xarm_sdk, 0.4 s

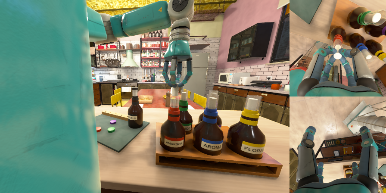R 306 -297 304, 0 0 -100, 0 100 0, 126, tips 0 -73 123, 72 0 123, 0 72 123, -72 0 123. L 382 306 272, -2 0 -100, 89 46 -2, 13, tips 0 12 122, 13 0 122, 0 -14 122, -14 0 122. Base. Head 59 12. Camera 125 80 295, 51 84 -20, 86 -52 0
right.set_servo_cartesian([306.3, -297.3, 303.8, 179.9, 0.0, 179.9])
right.set_gripper_position(850)
right.move_thumb(0.0, -72.6, 123.2)
right.move_index(72.4, 0.0, 123.3)
right.move_middle(0.0, 72.4, 123.3)
right.move_ring(-72.4, 0.0, 123.3)
left.set_servo_cartesian([382.1, 305.6, 271.5, -178.9, -0.5, 117.2])
left.set_gripper_position(85)
left.move_thumb(0.0, 12.4, 122.0)
left.move_index(12.7, 0.0, 122.2)
left.move_middle(0.0, -13.6, 122.5)
left.move_ring(-13.5, 0.0, 121.9)
base.move(0.0, 0.0, 0.0)
head.move(58.9, 11.6)

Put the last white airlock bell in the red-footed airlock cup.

right.set_servo_cartesian([306.1, -297.3, 303.9, 179.9, 0.0, 179.9])
right.move_thumb(0.0, -72.5, 123.2)
right.move_index(72.3, 0.0, 123.3)
right.move_middle(0.0, 72.3, 123.3)
right.move_ring(-72.3, 0.0, 123.3)
left.set_servo_cartesian([381.5, 306.5, 250.2, -179.0, -0.5, 117.2])
left.set_gripper_position(0)
left.move_thumb(0.0, -17.7, 97.7)
left.move_index(-26.3, 0.0, 84.2)
left.move_middle(0.0, 27.0, 82.3)
left.move_ring(25.4, 0.0, 84.9)
base.move(-0.1, 0.0, 0.0)
